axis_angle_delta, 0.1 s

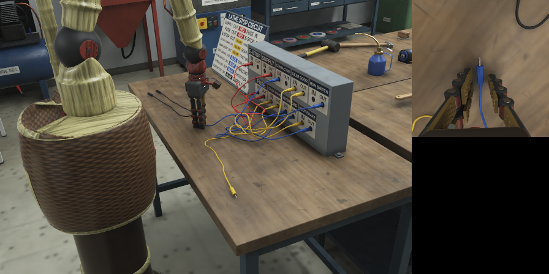R 437 163 20, 0 0 -100, 74 68 0, 26. Base. Camera -38 -1174 716, 30 83 -47, 92 -38 -7

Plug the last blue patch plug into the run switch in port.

position: -0.1 0.0 -0.2; rotation: -0.93 0.30 0.20 0.2; gripper: 1.6
base: 0.0 0.0 0.0
